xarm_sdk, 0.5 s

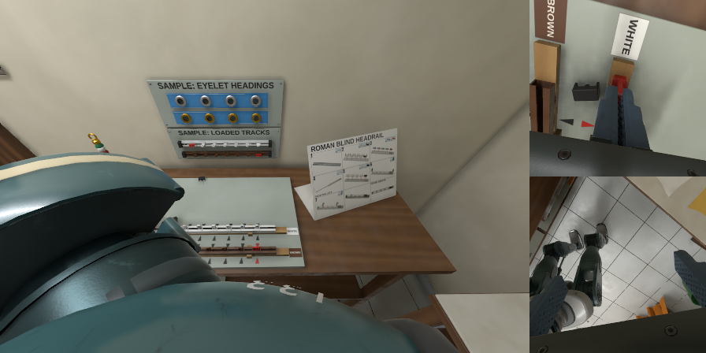R 267 -329 491, 0 0 -100, 0 -100 0, 110. L 83 590 66, 4 -4 -100, 76 65 0, 3. Base. Head 40 43. Camera 93 53 618, 56 47 -68, 64 -77 0
right.set_servo_cartesian([267.2, -329.0, 490.9, 179.7, 0.1, 0.0])
right.set_gripper_position(850)
left.set_servo_cartesian([83.2, 589.7, 66.3, 179.7, 3.2, 130.8])
left.set_gripper_position(24)
base.move(0.0, 0.0, 0.0)
head.move(39.9, 42.9)

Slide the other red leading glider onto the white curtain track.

right.set_servo_cartesian([267.3, -328.9, 491.1, 179.7, 0.1, 0.0])
left.set_servo_cartesian([88.0, 583.9, 66.3, 179.7, 3.3, 130.9])
left.set_gripper_position(0)
base.move(0.0, 0.1, 0.0)
head.move(39.8, 42.9)
